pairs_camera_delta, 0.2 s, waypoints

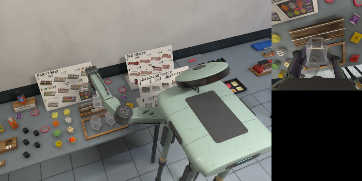R -285 47 1562, -1 68 74, 99 -9 10, 55. Base. Camera 2107, 0 -69 -72

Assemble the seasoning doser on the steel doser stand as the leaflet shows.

position x=+0 y=+0 z=-1 rotation rx=+0.1 ry=+0.0 rz=+0.0 grip=-2 | base forward=+10 left=-23 turn_left=+0.0
